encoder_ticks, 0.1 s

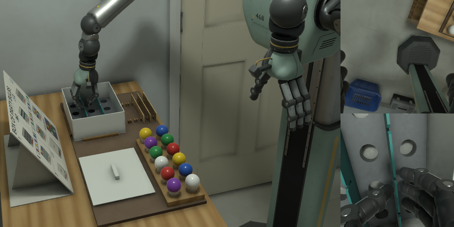R joints 78 68 -110 75 -49 -1 114, 518 -567 88, 16 -5 -99, 95 -26 17, 7, tips 0 -13 145, 23 11 146, 0 12 147, -23 11 146. L joints 151 55 -130 130 -81 32 -115, 396 295 447, 0 0 -100, 0 -100 0, 126, tips 0 76 145, 23 -74 147, 0 -74 147, -23 -74 147. Torso joints 872. Base. Camera 1145 987 1014, -47 -72 -51, -84 55 0
2931,2821,794,2897,1490,2038,3346,7,0,-13,145,23,11,146,0,12,147,-23,11,146,3766,2677,570,3525,1125,2417,743,126,0,76,145,23,-74,147,0,-74,147,-23,-74,147,872,0,0,2048

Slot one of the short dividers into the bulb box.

2970,2871,812,2967,1429,2019,3351,8,0,-14,145,23,11,146,0,11,147,-23,11,146,3767,2678,570,3526,1125,2417,743,126,0,76,145,23,-74,147,0,-74,147,-23,-74,147,872,0,0,2048
